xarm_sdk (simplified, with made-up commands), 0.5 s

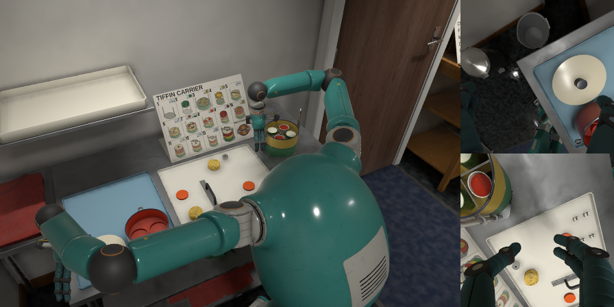R 417 -189 947, -6 -2 -100, -81 59 4, 52, tips 0 -35 146, 12 34 147, -12 34 147. L 371 588 910, 1 -1 -100, 71 -70 1, 126, tips 0 96 131, 12 -95 133, -12 -95 133. Base. Camera -368 611 1844, 59 -49 -65, -65 -76 -1
right.set_servo_cartesian([416.7, -189.3, 947.1, 177.9, -2.9, -126.1])
right.set_gripper_position(349)
right.move_thumb(0.0, -34.8, 145.8)
right.move_index(11.5, 34.2, 146.6)
right.move_middle(-11.5, 33.9, 147.0)
left.set_servo_cartesian([371.1, 588.0, 909.8, 179.4, -0.2, 45.4])
left.set_gripper_position(850)
left.move_thumb(0.0, 96.0, 131.0)
left.move_index(11.5, -95.4, 132.9)
left.move_middle(-11.5, -95.3, 133.3)
base.move(0.0, 0.0, 0.0)

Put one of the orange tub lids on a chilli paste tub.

right.set_servo_cartesian([447.5, -56.9, 923.6, 177.8, -0.8, -100.7])
right.set_gripper_position(404)
right.move_thumb(0.0, -39.1, 145.8)
right.move_index(11.5, 37.4, 146.6)
right.move_middle(-11.5, 38.2, 147.0)
left.set_servo_cartesian([371.2, 588.0, 909.5, 179.4, -0.1, 45.4])
left.move_thumb(0.0, 95.2, 131.9)
left.move_index(11.5, -95.2, 133.2)
left.move_middle(-11.5, -94.9, 133.3)
base.move(0.0, -0.2, 0.0)
